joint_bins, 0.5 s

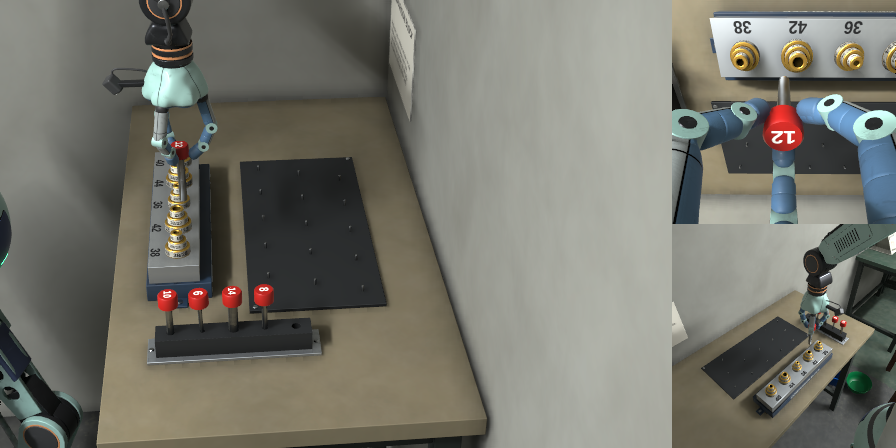R joints -13 8 119 -3 46 -67, 376 89 201, 0 0 -100, 14 99 0, 23, tips 0 -20 146, 17 9 146, -17 10 146. Torso joints 292. Base. Camera 1002 -1280 1028, -22 81 -54, 96 27 1

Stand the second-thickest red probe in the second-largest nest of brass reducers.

122 127 138 127 119 135 15 128 128 128 128 128 128 128 128 128 128 128 128 128
